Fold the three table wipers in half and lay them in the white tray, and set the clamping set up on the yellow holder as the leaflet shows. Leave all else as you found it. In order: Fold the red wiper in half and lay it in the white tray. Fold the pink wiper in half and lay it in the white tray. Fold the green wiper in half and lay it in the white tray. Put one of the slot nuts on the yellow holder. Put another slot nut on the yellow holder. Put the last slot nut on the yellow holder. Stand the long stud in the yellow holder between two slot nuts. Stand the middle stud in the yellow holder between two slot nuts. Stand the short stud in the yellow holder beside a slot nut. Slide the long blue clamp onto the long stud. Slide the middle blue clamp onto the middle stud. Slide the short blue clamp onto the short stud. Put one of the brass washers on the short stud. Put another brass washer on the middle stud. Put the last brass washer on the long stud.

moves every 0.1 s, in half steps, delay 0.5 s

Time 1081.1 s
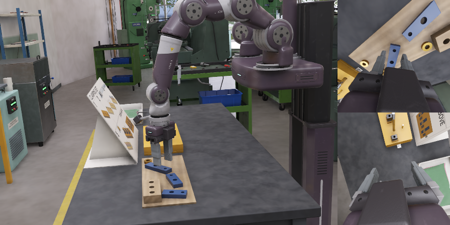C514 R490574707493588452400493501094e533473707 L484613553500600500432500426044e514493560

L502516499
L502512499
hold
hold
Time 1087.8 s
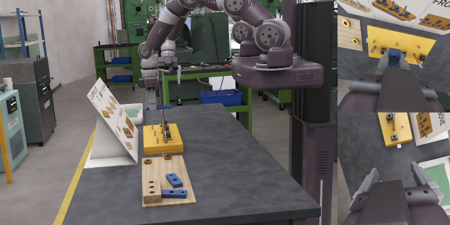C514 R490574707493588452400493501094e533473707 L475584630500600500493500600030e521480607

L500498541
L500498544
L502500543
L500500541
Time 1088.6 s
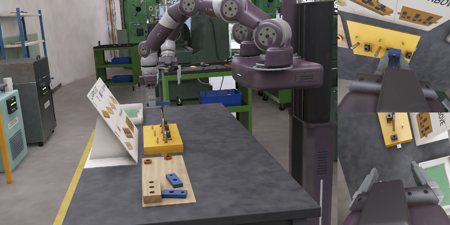C514 R490574707493588452400493501094e533473707 L474584649500600500493500600030e522487618

L503506497
hold
L503496497
hold
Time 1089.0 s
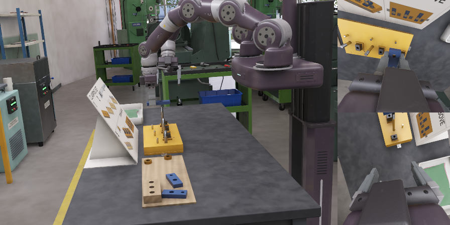C514 R490574707493588452400493501094e533473707 L473586656500600500493500600030e522492622

hold
hold
hold
L505496496
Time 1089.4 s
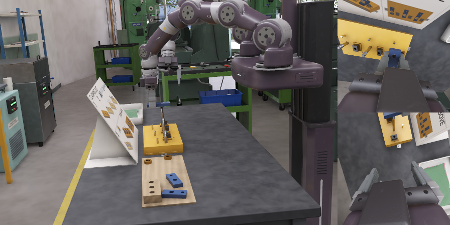C514 R490574707493588452400493501094e533473707 L473588657500600501493499600030e521494622

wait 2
L504500499
L504504499
L503506497
L503508497
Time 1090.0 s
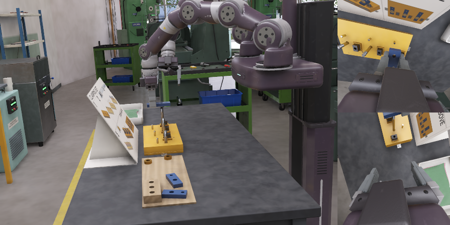C514 R490574707493587452400493501094e533473707 L474588657500600501493499600030e522493622

L503508497
L502508499
L502506499
L503506497
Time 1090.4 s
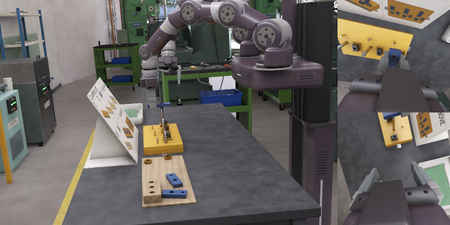C514 R490574707493587452400493501094e533473707 L474589657500600501493499600030e522494622

L503508497
L503508497
L502506499
L502506499
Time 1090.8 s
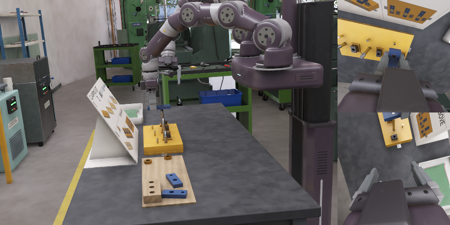C514 R490574707493587452400493501094e533473707 L474591657500600500493500600030e521495622

L502508499
L503508497
L503506497
L503506497
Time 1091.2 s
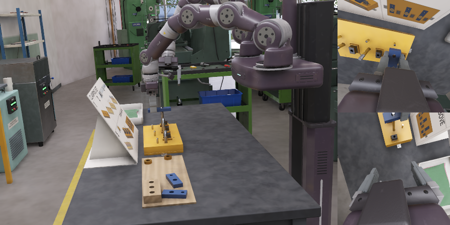C514 R490574707493587452400493501094e533473707 L474594657500600501493499600030e521497623

L503506497
L503508497
L502508499
L502508499
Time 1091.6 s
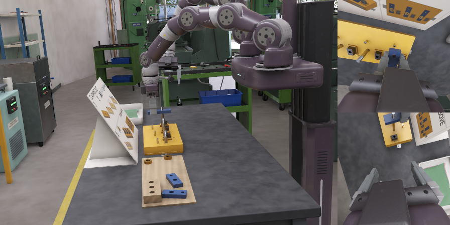C514 R490574707493587452400493501094e533473707 L474596657500600501493499600030e520499623

L502506499
L503506497
L503506497
L503508497
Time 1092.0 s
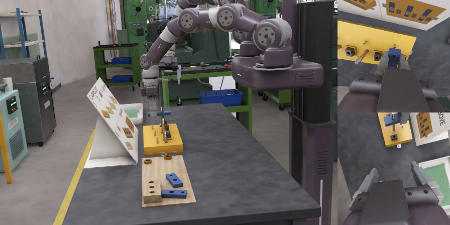C514 R490574707493587452400493501094e533473707 L474598657500600500493500600030e520501623

L502508499
L502506499
L502506499
L503508497
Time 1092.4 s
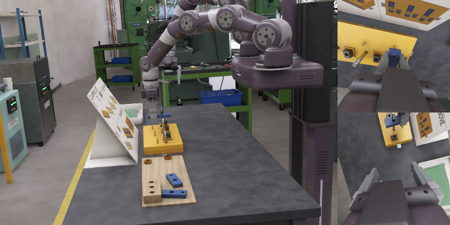C514 R490574707493587452400493501094e533473707 L474600657500600501493499600030e520503623

L503508497
L502506496
L502506496
L503506497
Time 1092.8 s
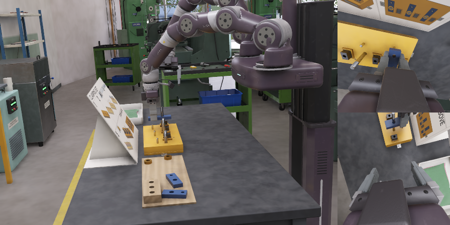C514 R490574707493587452400493501094e533473707 L474603657500600501493499600030e520505624

L503504497
L502500499
hold
hold
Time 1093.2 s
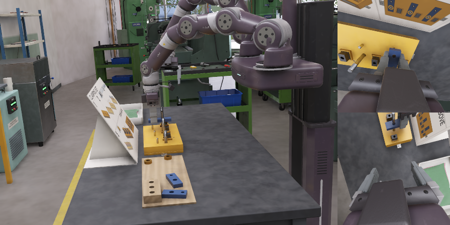C514 R490574707493587452400493501094e533473707 L473605657500600501493499600030e519507624

hold
hold
hold
L503496500
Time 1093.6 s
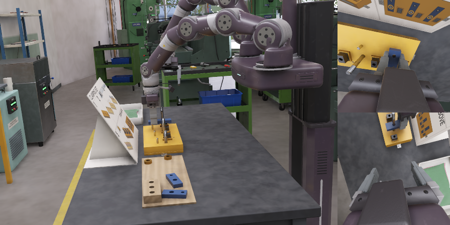C514 R490574707493587452400493501094e533473707 L473607657500600501493499600030e519508624

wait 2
L503498497
L503502497
L503504497
L502504499
L503504497
L503504497
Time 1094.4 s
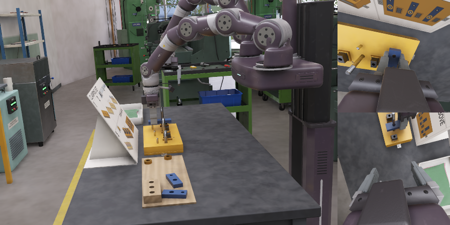C514 R490574707493587452400493501094e533473707 L473607657500600501493499600030e519508624

L503504497
L503504497
L502504499
L502504499
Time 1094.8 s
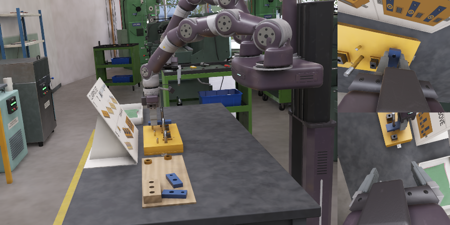C514 R490574707493587452400493501094e533473707 L473608657500600501493499600030e519509624

L502504499
L503506497
L504506499
L503506497
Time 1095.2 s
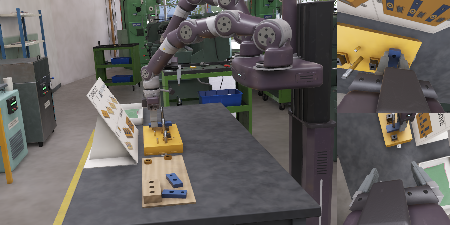C514 R490574707493587452400493501094e533473707 L474610657500600500493500600030e519511624

L502504499
L502504499
L503502497
L503496497
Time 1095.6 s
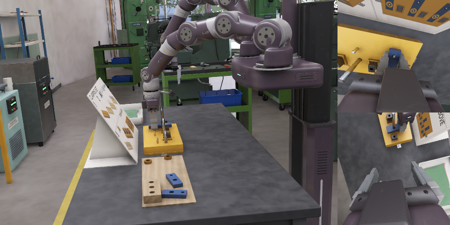C514 R490574707493587452400493501094e533473707 L474612657500600500493500600030e519513624

hold
hold
hold
hold
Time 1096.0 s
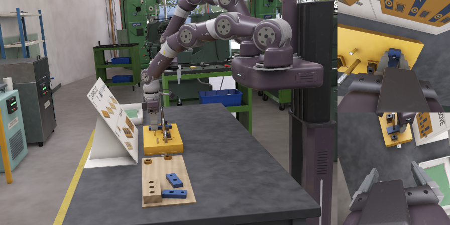C514 R490574707493587452400493501094e533473707 L474613657500600500493499600030e519514624

hold
L502496499500500500512
L502498499
L503498497
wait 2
L503496497
L503486497
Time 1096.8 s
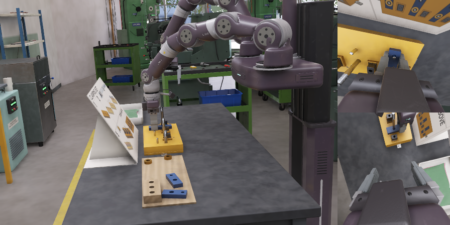C514 R490574707493587452400493501094e533473707 L473613657500600500493500600039e519514624

L502474499
L502458499
L503444497
L503426497
L504418492
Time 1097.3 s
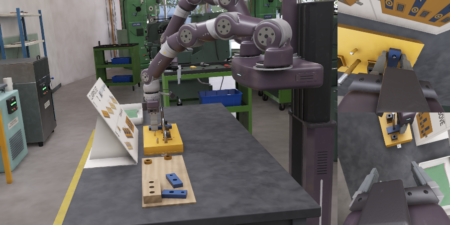C514 R490575707493587452400493501094e533473707 L474613657500600500493500600042e519514624

L505420475
L507432452
L511454431
L513476419
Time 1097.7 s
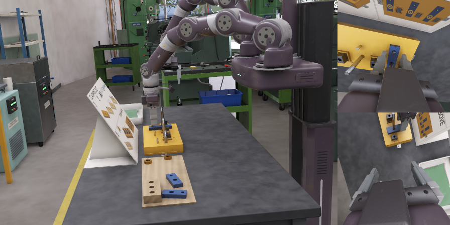C514 R490575707493587452400493501094e533473707 L474605657500600501493499600042e519507624

L513494412
L514504410499502498500
L514508410499514498500
L514508410499526498500
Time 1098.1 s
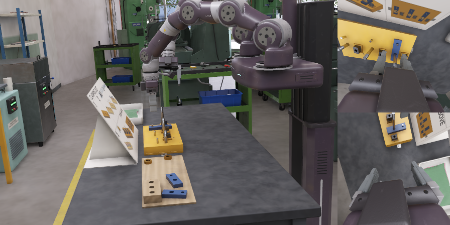C514 R490575707494587452400493501094e533473707 L474590653499600501493499600042e521492620

L514506410499534498500
L514506410499538498500
L514508410498538501500
L513508412498538501500
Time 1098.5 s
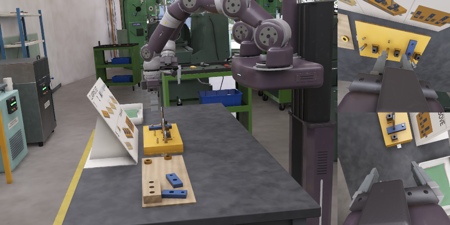C514 R490574707493587452400493501094e533473707 L477588635500600501493499600042e522482611

L514508410499538498500
L514506410499538498500
L513506412498536501500
L513508412498536501500
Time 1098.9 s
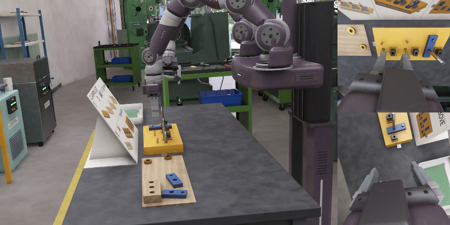C514 R490574707493587452400493501094e533473707 L479589617501600501516499599042e521478601

L513508412500538500500
L513508412499538498500
L513508412498538501500
L514508410498538501500
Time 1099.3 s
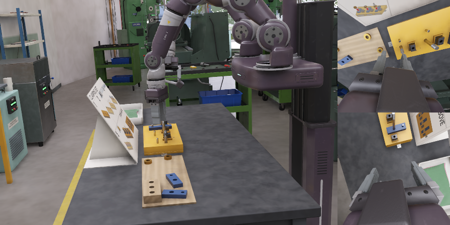C514 R490574707493587452400493501094e533473707 L482591599500600501543499590042e520476590

L514508410497538500500
L513508412497536500500
L513508412500536500500
L513508412500538500500
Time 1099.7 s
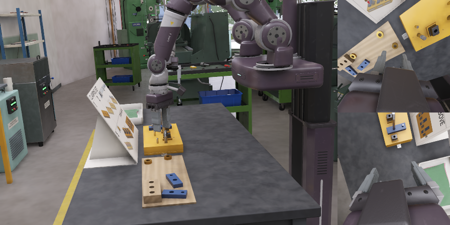C514 R490574707493587452400493501094e533473707 L484593580500600501565499576042e520476579

L513510412498538501500
L512516415498534501500
L512530423497522500500
L509544433
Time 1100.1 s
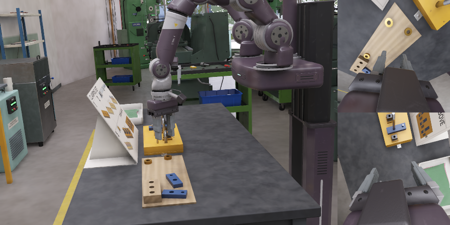C514 R490574707493587452400493501094e533473707 L487595562500600500583500555042e521477567

L507554458
L504556483
L500546497
L501532502
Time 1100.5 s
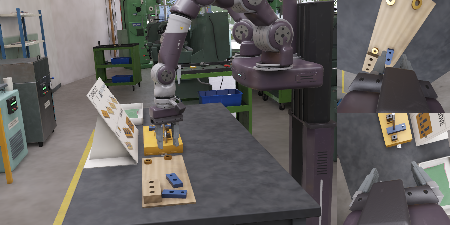C514 R490574707493587452400493501094e533473707 L489598544500600501595500531042e522480555

L503516500
hold
L502500499
hold
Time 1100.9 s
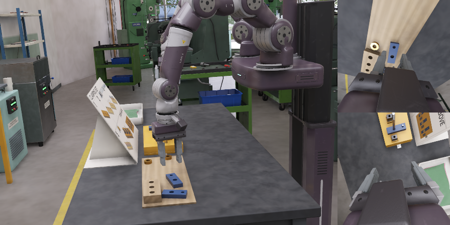C514 R490574707493588452400493501094e533473707 L491608535501600500596499527042e520489548

hold
hold
hold
L503502500501500502500
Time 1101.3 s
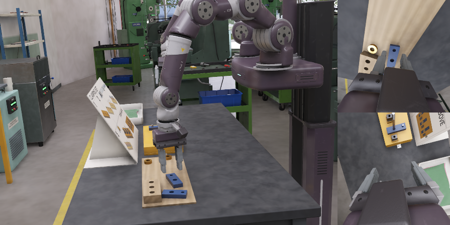C514 R490574707493588452400493501094e533473707 L491613535500600500596500528042e519493548

L501508502
L501516502
L500522500
L502522499
L503522500
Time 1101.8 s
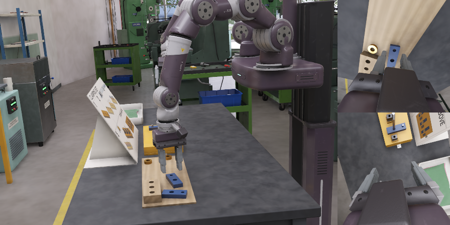C514 R490574707493588452400493501094e533473707 L491613535500600500596500528042e519493548

L502518499
L503512500
L503504500
hold
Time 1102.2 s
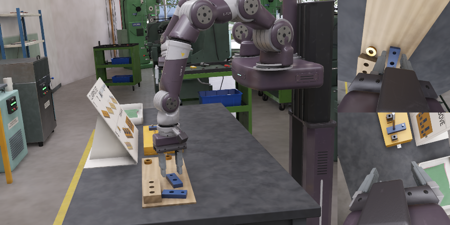C514 R490574707493588452400493501094e533473707 L491617535500600500596500528042e518496547

hold
L500498500500498500492
hold
L502500499500500500492
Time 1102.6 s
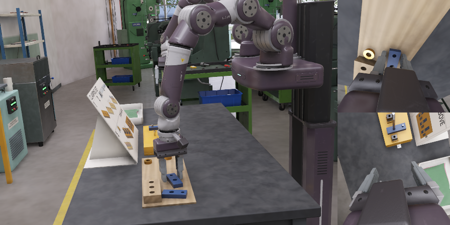C514 R490574707493588452400493501094e533473707 L491620535500600500596500528042e518500547

hold
L503500500501500502492
hold
L503500500
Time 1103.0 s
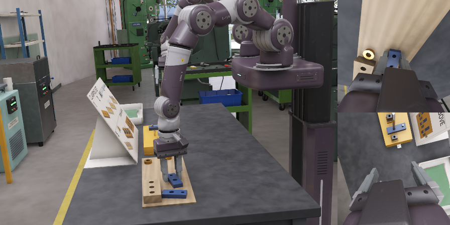C514 R490574707493588452400493501094e533473707 L491621535500600500596500529034e518500547

hold
hold
L503490500
L503478500
